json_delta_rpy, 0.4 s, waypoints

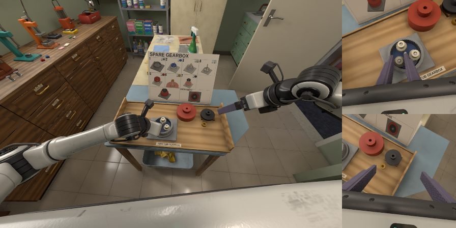R 450 -317 188, 49 11 -87, 20 -98 0, 128. L 466 35 75, 52 -25 -82, -44 -90 0, 28. Base. Head -5 52. Camera 145 -7 573, 61 -6 -79, -9 -100 0

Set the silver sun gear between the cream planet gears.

{"right": {"position": {"x": 0.2, "y": 0.0, "z": -0.2}}, "left": {"position": {"x": -4.7, "y": 26.1, "z": 20.9}, "rotation": {"roll": 0.4, "pitch": 1.3, "yaw": 3.2}}}
